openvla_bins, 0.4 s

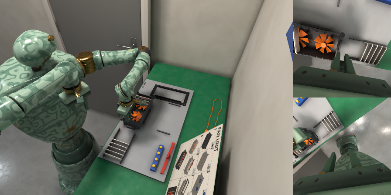R -285 55 830, 1 70 71, -68 53 -51, 40. L -99 111 1019, 1 70 72, -37 67 -65, 13. Camera 918, -1 -71 -71

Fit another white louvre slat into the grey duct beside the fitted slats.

128 128 128 128 128 128 92 105 180 102 128 128 128 31
